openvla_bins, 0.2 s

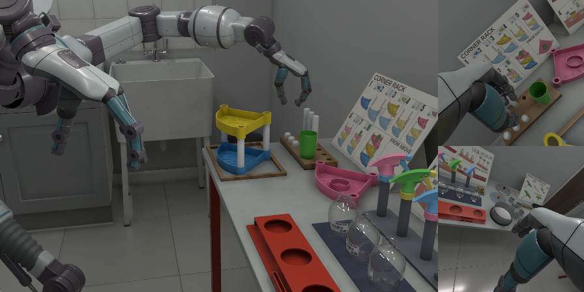R -192 7 744, 2 94 35, 94 10 -32, 119, tips 21 -14 152, 30 130 154, 6 130 155. L 244 -156 1609, -2 93 37, -100 -4 6, 26, tips 21 -36 153, 33 -83 155, 9 -82 155. Base. Camera 624, -1 -94 -35

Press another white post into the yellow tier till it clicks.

128 128 128 128 128 128 255 128 128 128 128 128 128 128 128 128 154 130 142 127 153 136 63 128 128 128 128 128 128 128 128 128 128 128 128
